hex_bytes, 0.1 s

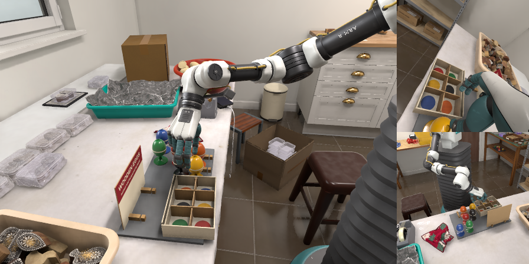R -31 416 546, 0 100 -6, -35 -6 -94, 58, tips 15 10 124, 23 83 125, 6 84 125, -10 40 66, -22 39 60. Base. Camera 546, -1 52 85, 100 2 0

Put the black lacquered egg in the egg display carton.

7517817F881D7E88B564A800800800800800800800800800800800800800800800800800800
